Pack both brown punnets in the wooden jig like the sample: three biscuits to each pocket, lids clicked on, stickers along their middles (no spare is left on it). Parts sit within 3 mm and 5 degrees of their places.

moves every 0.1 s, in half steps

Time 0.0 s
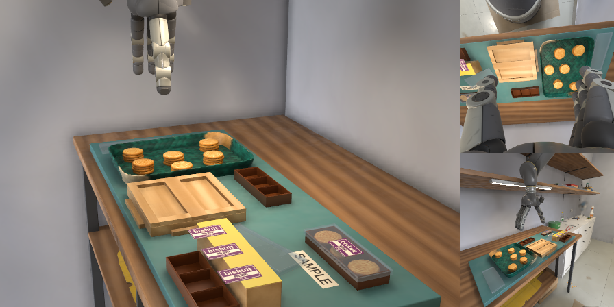C519 R465555521500600500478500597152t500408676i530590678m500590678r470590678e413429460

R500502500
B502500506
B507500521
R500502502 B514500539
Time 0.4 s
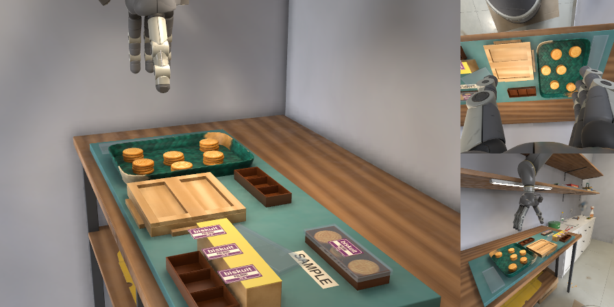C519 R463555526500600500474500596152t500408676i530590678m500590678r470590678e413429462

R499504504 B518501551
B518501553
B516501545
B511500529
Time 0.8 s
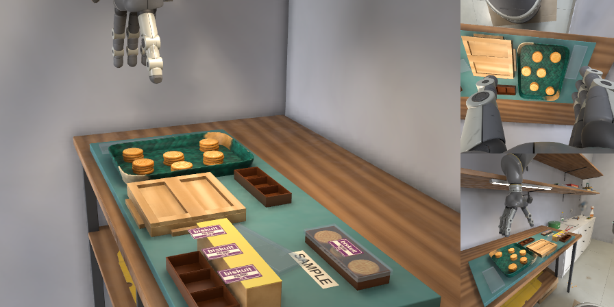C519 R454555544500600500460500591152t500408676i530590678m500590678r470590678e415429474

hold
R502500496
R500500496
hold
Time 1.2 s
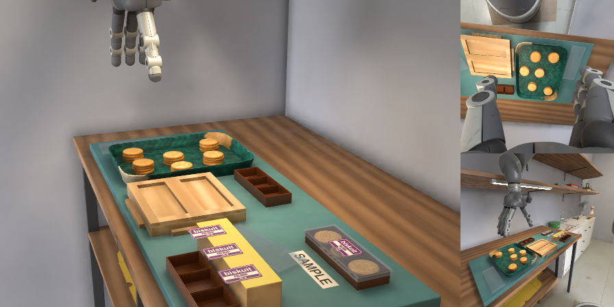C519 R454555545500600500459500591152t500408676i530590678m500590678r470590678e415429475

hold
hold
hold
hold
hold
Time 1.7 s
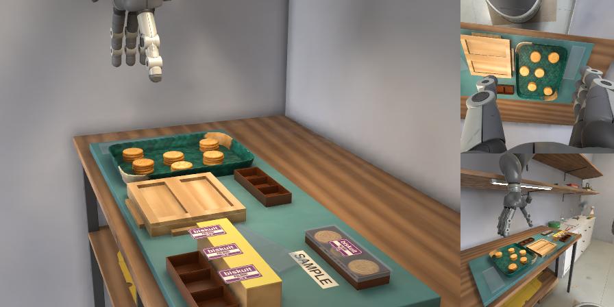C519 R454555545500600500459500591152t500408676i530590678m500590678r470590678e415429475

Re495502496
hold
R500500500e493508492
Re491512491
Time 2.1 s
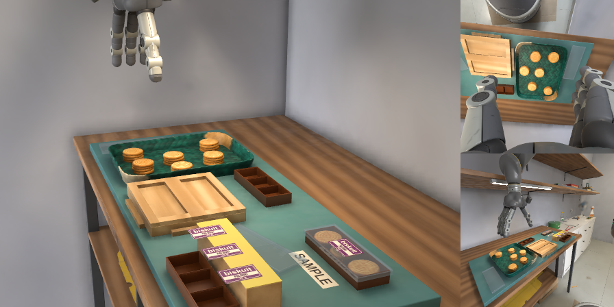C519 R454555545500600500459500591152t500408676i530590678m500590678r470590678e414430474

Re489514491
Re489514491
Re490518489
Re488520488
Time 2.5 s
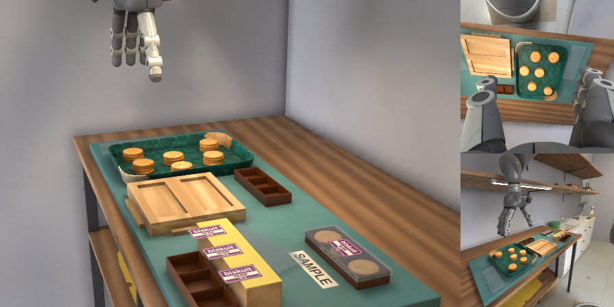C519 R454555545500600500459500591152t500408676i530590678m500590678r470590678e412434473

Re485522489
R500500500e485524489
Re486526487
Re486528487
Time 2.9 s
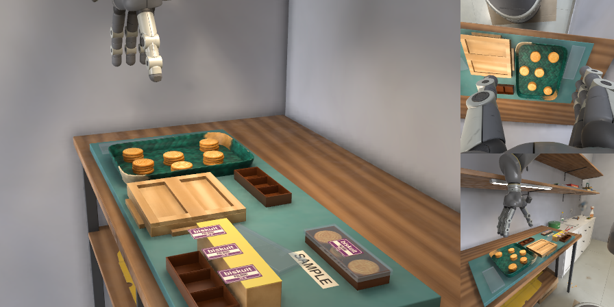C519 R454555545500600500459500591152t500408676i530590678m500590678r470590678e409440470

Re486530487
Re485530489
Re487530490
Re489530491
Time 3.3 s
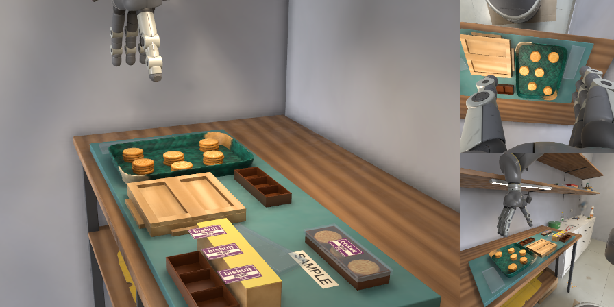C519 R454555545500600500459500591152t500408676i530590678m500590678r470590678e407447468

Re489530491
Re489532491
Re489534491
Re488534492
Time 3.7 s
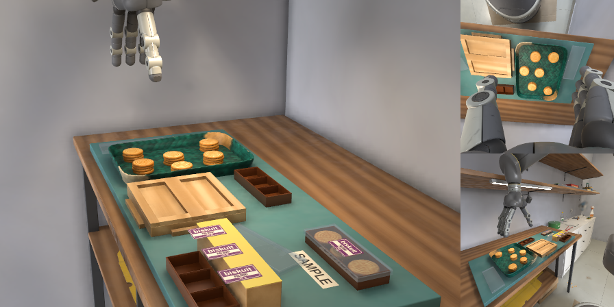C519 R454555545500600500459500591152t500408676i530590678m500590678r470590678e405454466

Re490534493
Re490534493
Re492534494
Re492534494
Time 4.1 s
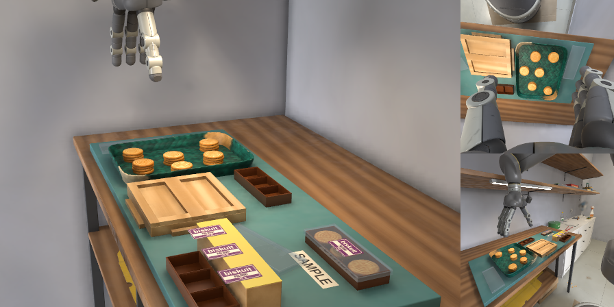C519 R454555545500600500459500591152t500408676i530590678m500590678r470590678e402462464

Re492536494
Re494538495
Re494536495
Re495528498
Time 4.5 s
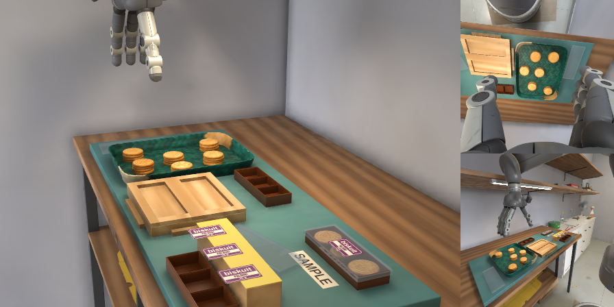C519 R454555545500600500459500591152t500408676i530590678m500590678r470590678e401470463

Re496522498
R500504500e498518499
Re498514499
hold
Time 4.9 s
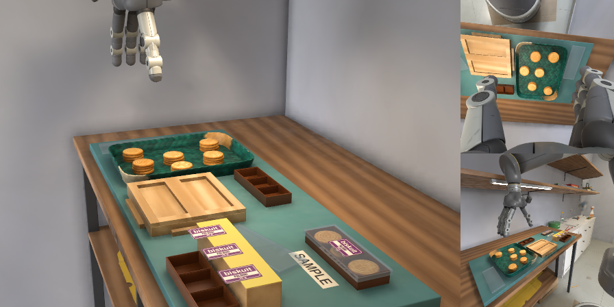C519 R454555545500600500459500591152t500408676i530590678m500590678r470590678e400474463

R498504499e498508499
hold
hold
hold
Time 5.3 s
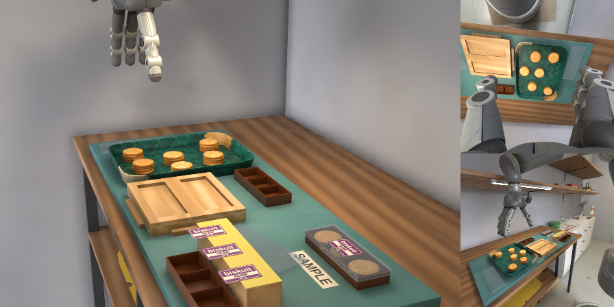C519 R454555545500600500459500591152t500408676i530590678m500590678r470590678e400475463

hold
Ri500501500r500501500
Ri500507497r500507497
Ri500517491r500517491
Ri500522487r500522487
Ri500517490r500517490
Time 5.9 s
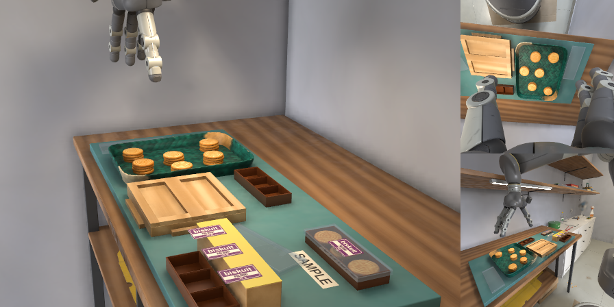C519 R454555545500600500459500591152t500407676i530609668m500590678r470609668e400475463

Ri500516489r500516489
Ri500511492r500511492
Ri500510492r500510492
hold
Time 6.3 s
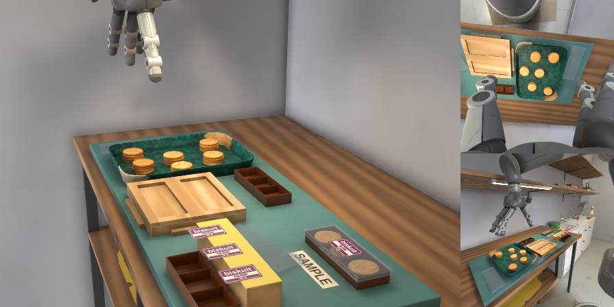C519 R454555545500600500459500591152t500407676i530622659m500590678r470622659e400475463

R501508498t500505500m500495500
R503528499500502500500t500512500m500488500
R508554497500510500500t500511500m500489500
R519580491500528500500t500510499m500490499
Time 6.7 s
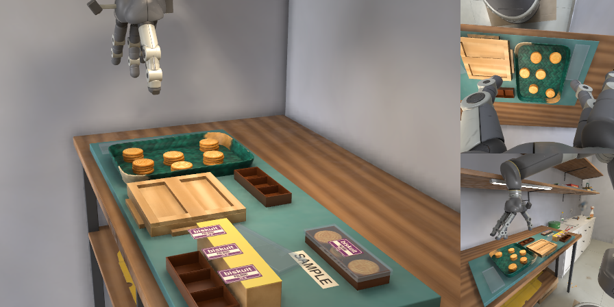C519 R455561544500600500462500593139t500417677i530625657m500579679r470625657e401475464

R529594484500544500500t500508499m500490499
R539584482500558500500t500507500m500489500
R542568479501566498500t500507500m500488500
R545552478503568499500t500507500m500488500
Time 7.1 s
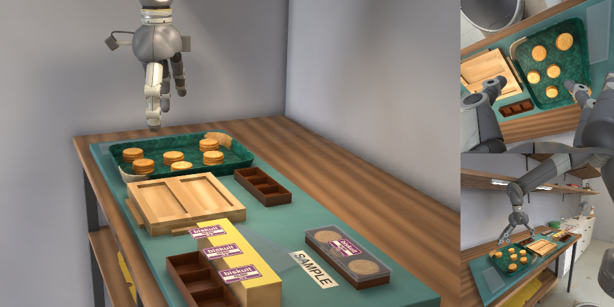C519 R463579541500600499504501600117t500426676i530625657m500566678r470625657e407479467

R543542478503566499500t500507500m500488500
R545534478501566498500t500508499m500488500
R545530478500566500500t500508499m500488500
R544526480500568500500t500509500m500488500
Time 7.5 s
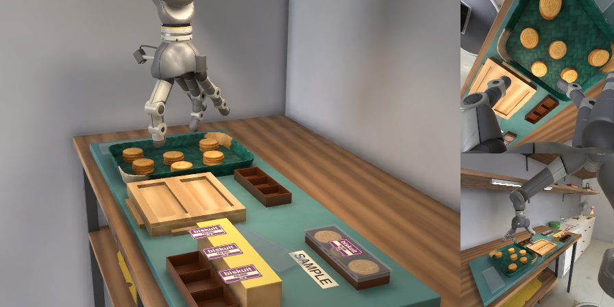C519 R473587536500600500553500585093t500435676i530625657m500551678r470625657e411481469

R545524478500568500500t500509500m500495500
R544520480501566498500t500510500m500495500
R545518478501566498500t500510500
R545516478501568498500t500510500
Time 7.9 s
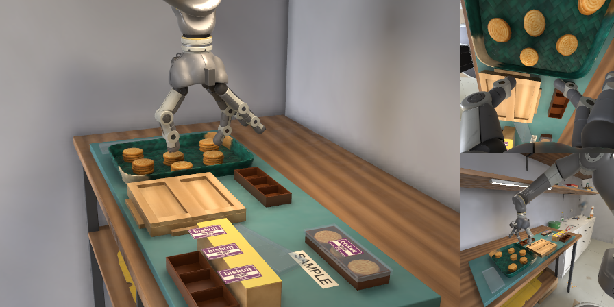C519 R484591531500600500591500541074t500447676i530625657m500544678r470625657e414485472

R546516477500568500500t500501500
R545514478500566500500t500510499i500496503m500482497r500496503
R545512478501566498500t500504500i500499500m500499500r500499500
R542512479501568498500t500505500i500501499r500501499
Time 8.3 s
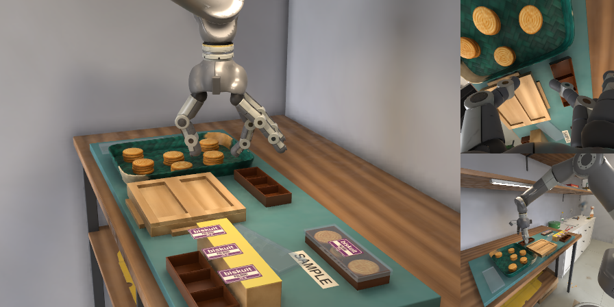C519 R495594527500600500599500489060t500453676i530623658m500536677r470623658e418488475

R544510480500568500500
R544510480500566500500
R545512478500566500500t500501500
R545510478501566498500m500501500
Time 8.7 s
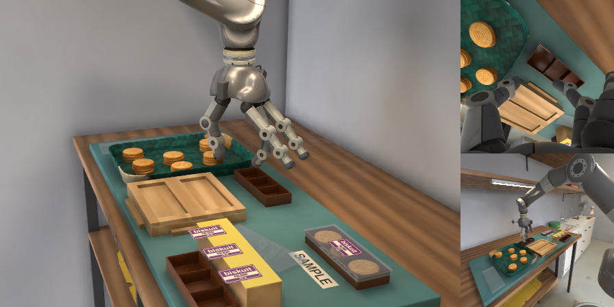C519 R505596522500600500581500441064t500455676i530625656m500542678r470625656e422493479

R545510478501566498500
R542512479500564500500
R537514481500558500500
R528516486500542500500
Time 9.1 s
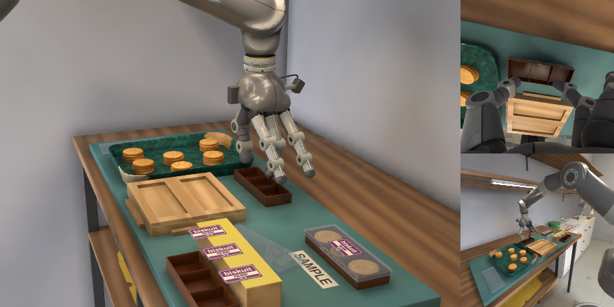C519 R513598518500600500546500411064t500455676i530625656m500542678r470625656e427498481

R517514492501526498500
R509510495499512497500
hold
R500502500500500500500
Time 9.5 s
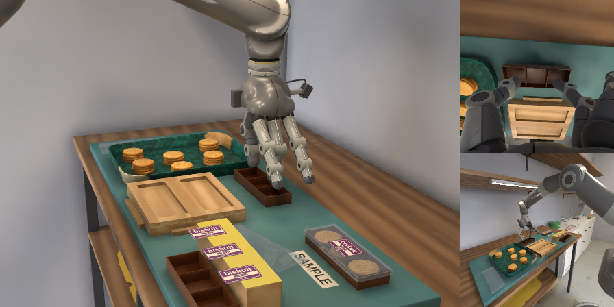C519 R515600518500600500538500407064t500455676i530625656m500542678r470625656e428500483

hold
hold
hold
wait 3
R497518501
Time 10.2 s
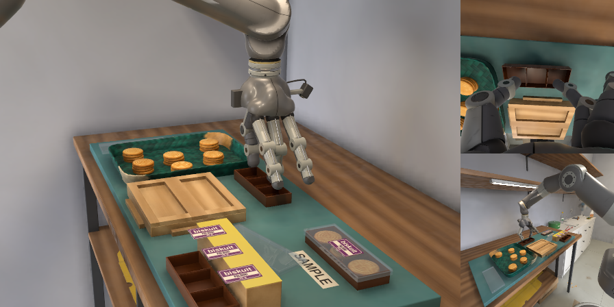C519 R515600518500600500538500407064t500455676i530625656m500542678r470625656e428500482

R496532500
R496536500
R498530499
R498518499
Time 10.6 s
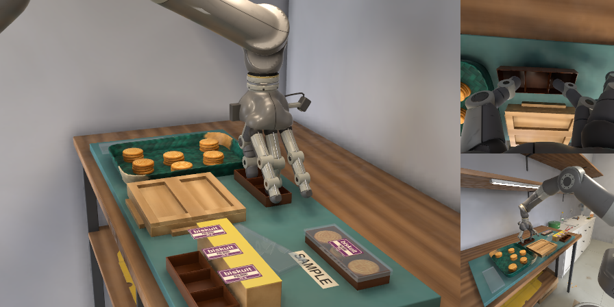C519 R514607518500600500538500407064t500455676i530625656m500542678r470625656e429502483

hold
hold
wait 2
Rt500504500m500496500
Rt500511500m500495500
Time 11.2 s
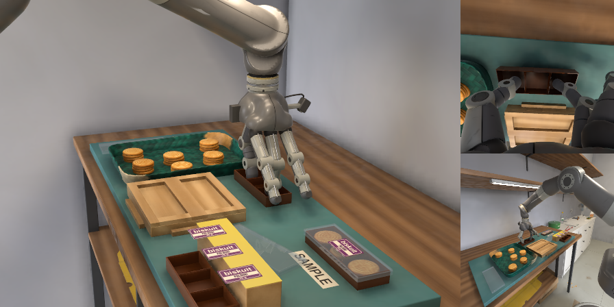C519 R514607518500600500538500407061t500456676i530625656m500541678r470625656e429502484

Rt500506500m500495500
Rt500505500m500495500
Rt500504500m500495500
Rt500502500m500498500
Rt500504499i500495504m500494499r500495504
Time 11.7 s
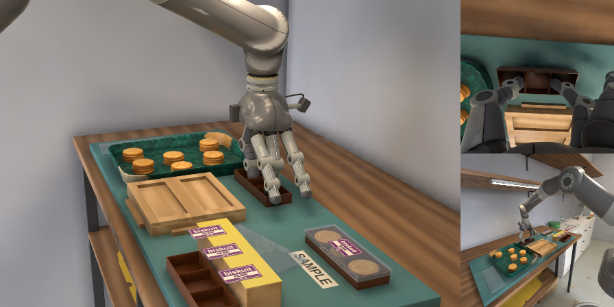C519 R514607518500600500538500407050t500463676i530625657m500536678r470625657e429502484

Ri500493506r500493506
R500500500t500505499i500493506m500493499r500493506
R492482494i500492506r500492506
R478462486i500492506r500492506
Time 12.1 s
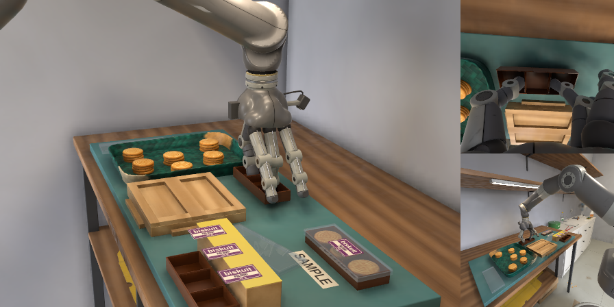C519 R514605517500600500538500407049t500463676i530617663m500535678r470617663e428500483

R449456468i500492505r500492505
R421466451i500492505r500492505
R405482444499502502500
R406496445
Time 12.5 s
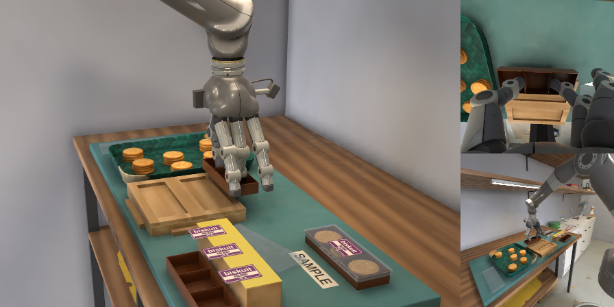C519 R498597508500600501537500407049t500463676i530607669m500535678r470607669e415486475

R431508458
R457514474
R479512488
hold
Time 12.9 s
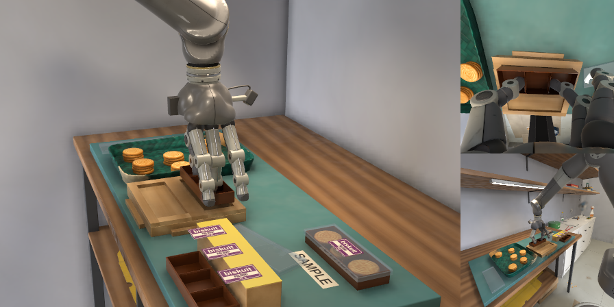C519 R488599501500600500537500407049t500463676i530607670m500535678r470607670e408481470

hold
hold
hold
R498506499500502500500
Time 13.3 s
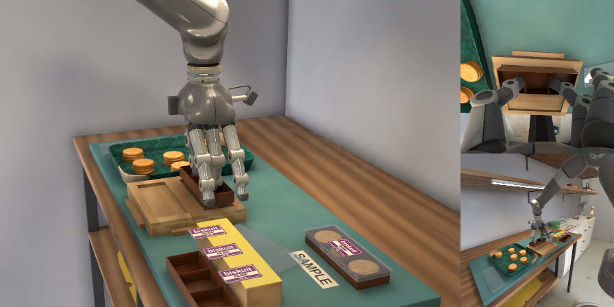C519 R488599501500600500537500407049t500463676i530607670m500535678r470607670e408481471

R497510501
R499512502
R500514500
R498512499
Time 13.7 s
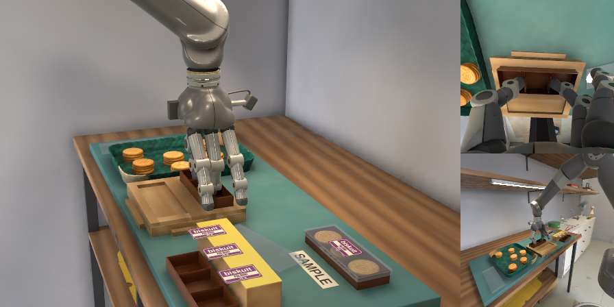C519 R487601501500600500536500407049t500463676i530607670m500535678r470607670e409481471

R498510499
R500506500
hold
hold
hold
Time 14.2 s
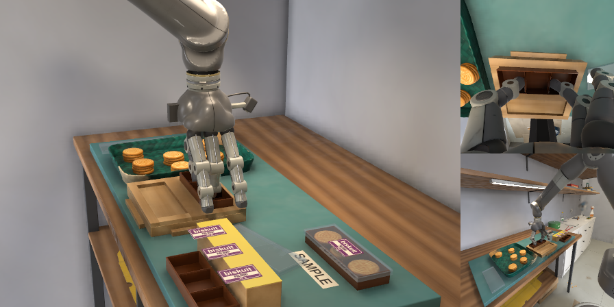C519 R487602501500600500536500407049t500463676i530607670m500535678r470607670e409482472

hold
Rt500502500m500497500
Rt500501500m500499500
Rt500498500m500501500
Rt500497500m500503500
Rt500496500m500504500
Rt500494500i500505497m500506500r500505497
Ri500511493r500511493
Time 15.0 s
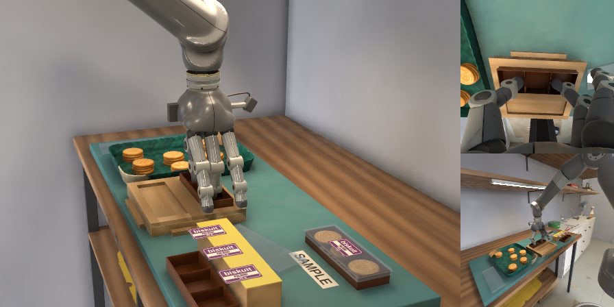C519 R487602501500600500536500407057t500459676i530607669m500540678r470607669e409482472

Rt500496500i500512491r500513491
Ri500511491r500511491
Ri500508494r500508494
R500492500r500505496
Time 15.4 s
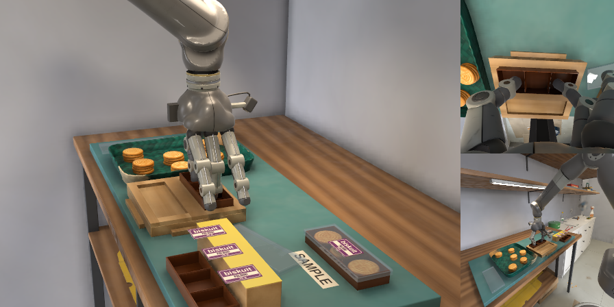C519 R487602501500600500536500407063t500456676i530622659m500543678r470622659e409482472

R500472500i500502498
R499462487r500501499
R499466469i500501499
R500472441i500505496
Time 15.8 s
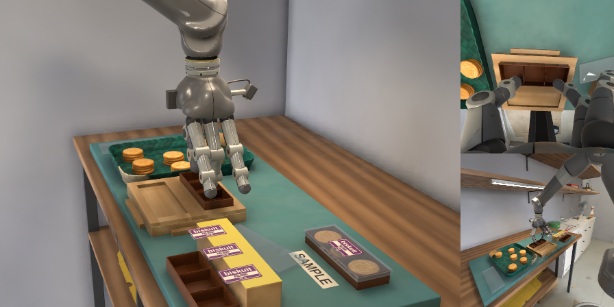C519 R487595498500600500536500407064t500456676i530620661m500543678r470624657e406479468

R500476412i500505496
R499480394497502501500
R498486387
R497490389
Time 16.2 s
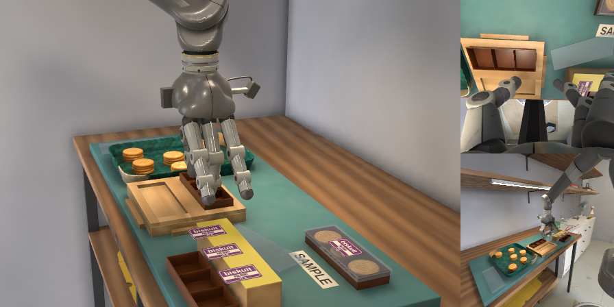C519 R488590476500600499535499407064t500456676i530624658m500543678r470625657e403475458

R498492387498498499500
R499496385
R498500387
R498506387497502501500
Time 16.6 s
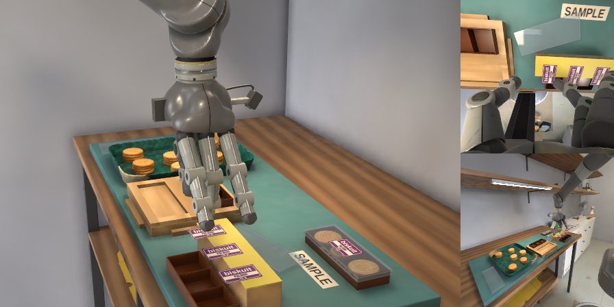C519 R488588451500600499536499407064t500456676i530623658m500543678r470625657e401472450

R498512387496502500500
R499524399
R499538414
R499544443498500499500
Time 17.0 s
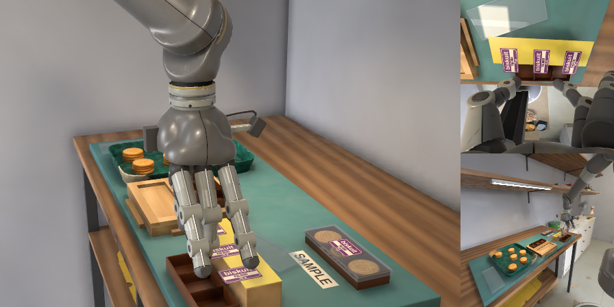C519 R488593429500600498536498407064t500456676i530623658m500543678r470625657e405473447

R498540475
R497530497
hold
R502504501
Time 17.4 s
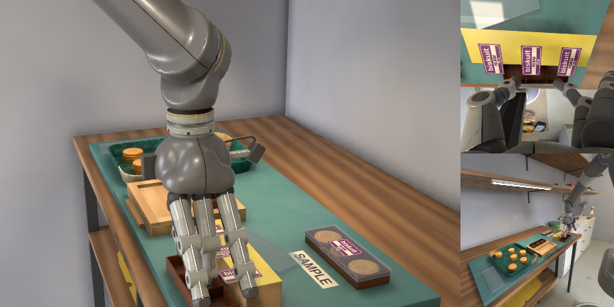C519 R487599425500600497536497407064t500456676i530623658m500543678r470625657e408475447

hold
hold
hold
R499516502500498500500
R499532502
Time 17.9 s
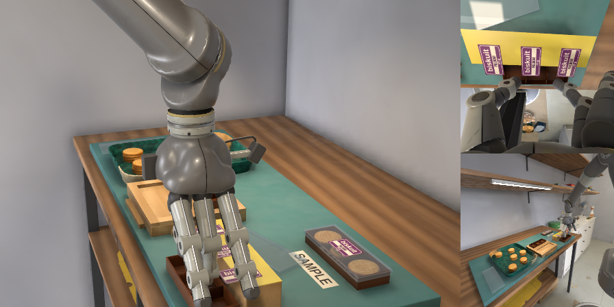C519 R488600426501600497536497407064t500456676i530623658m500543678r470625657e409475447

R502536501
R500530500
R500518500
R500506500
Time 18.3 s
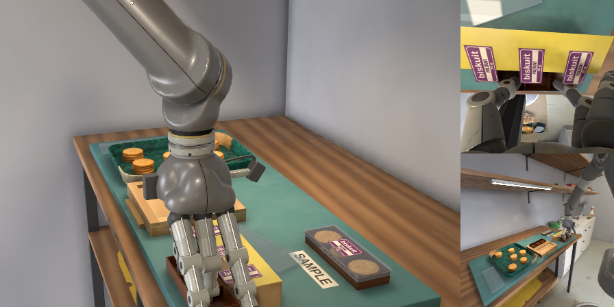C519 R488606426500600497537497407064t500456676i530623658m500543678r470625657e413477448

hold
hold
hold
Rt500504500i500501499m500497500r500502499
hold
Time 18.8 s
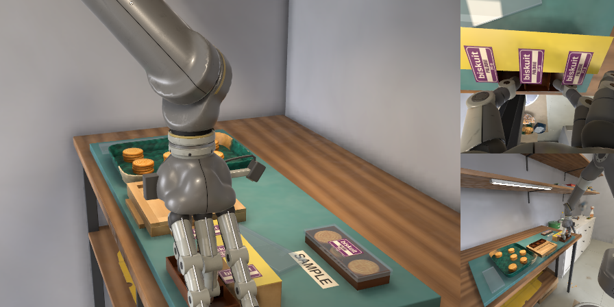C519 R488606426501600497537497407063t500456676i530623658m500542678r470626656e413477448

Rt500504500m500497500
Rt500504500i500501499m500497500r500501499
Rt500504500m500497500r500501499
Rt500504500m500497500
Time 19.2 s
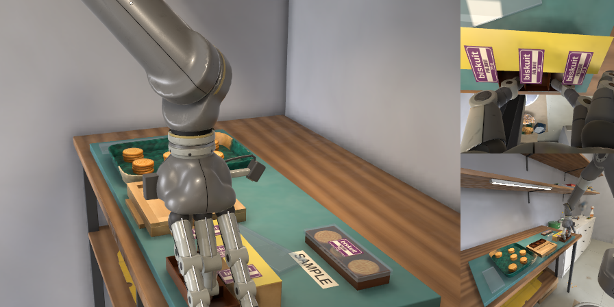C519 R488606426501600497537497407054t500461676i530622660m500538679r470626656e413477448

Ri500501499m500497500r500501499
Rm500497500
Rm500497500
Ri500501499m500496500
Rt500502499m500497499
Rt500503499
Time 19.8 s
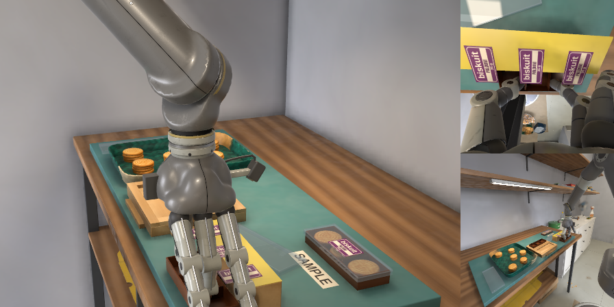C519 R488606426501600497537497407050t500463676i530619662m500536679r470626656e413477448

R498500499i500501499
R486484496
R471464496t500503500
R449442506
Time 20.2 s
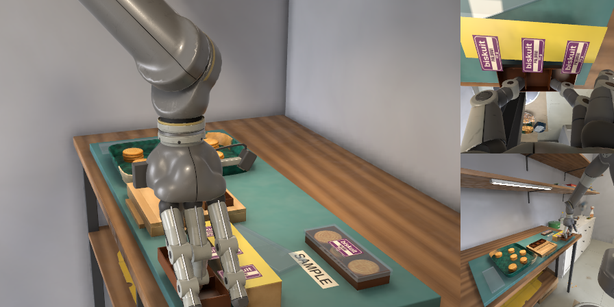C519 R485602425501600497537497407050t500463676i530618663m500536678r470626656e408474446

R432430524
R431436557
R442452586502500501500
R461470607
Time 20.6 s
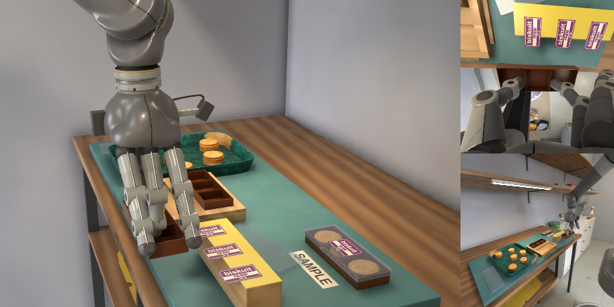C519 R470587439502600498536497407049t500464676i530618663m500536678r470626656e386468439

R474486617
R484500624503498503500
R490510625
R495518623504500502500
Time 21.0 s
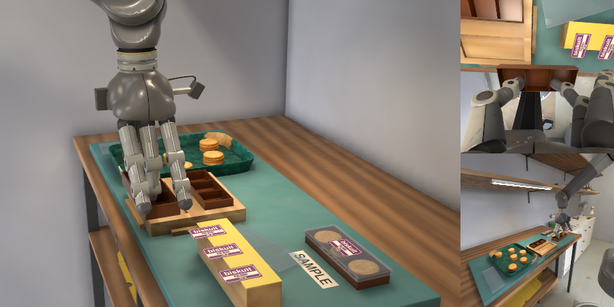C519 R466587463501600498537498407049t500464676i530618663m500536678r470626656e384468442

R500526621
R503536615
R505542601
R506542570504500500500
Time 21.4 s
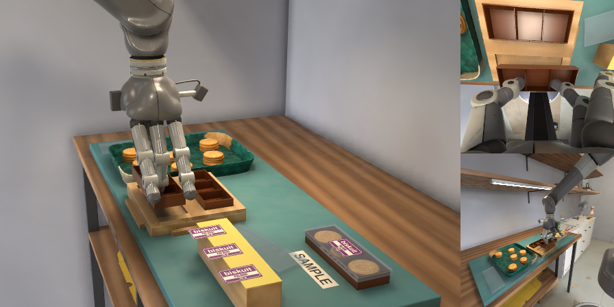C519 R466595489500600499537499407049t500464676i530618663m500536678r470626656e392470453

R504538539
R502524514
hold
hold
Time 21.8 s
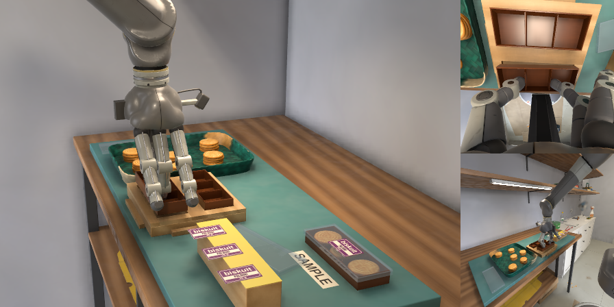C519 R466599493500600500537500407049t500464676i530618663m500536678r470626656e395472457

hold
hold
hold
R502506501500502500500
R502510501497504501500
